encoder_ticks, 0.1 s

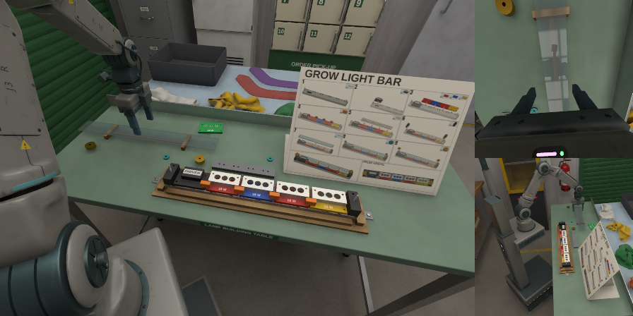R joints 9 33 -17 102 12 47 -82, 537 -182 70, 0 1 -100, 77 -64 -1, 74. Torso joints 496. Base. Camera -132 -162 509, 62 -35 -71, -48 -88 1
2145,2421,1860,3210,2190,2583,1120,74,496,0,0,2048

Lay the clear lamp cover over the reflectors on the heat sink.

2148,2440,1866,3198,2196,2573,1121,74,496,0,0,2048
